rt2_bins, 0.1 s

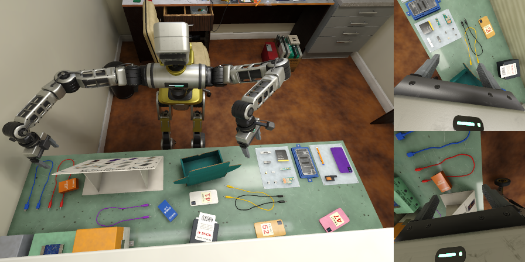R 440 -592 175, 14 5 -99, -99 -5 -14, 103. L 445 336 324, 27 39 -88, 82 -57 0, 89. Base. Camera 759 81 1056, -46 2 -89, 0 100 3

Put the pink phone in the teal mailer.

0 134 128 122 135 127 107 16 128 128 128 128 128 128 48 128 128 128
